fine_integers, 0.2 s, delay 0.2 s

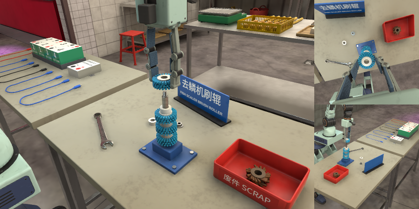R 413 -223 246, 0 0 -100, 0 -100 0, 56. Base. Camera 27 -593 468, 60 63 -49, 70 -72 -6
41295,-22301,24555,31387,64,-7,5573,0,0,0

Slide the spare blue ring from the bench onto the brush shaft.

41280,-22263,23403,31373,81,-7,4590,-10,-6,0
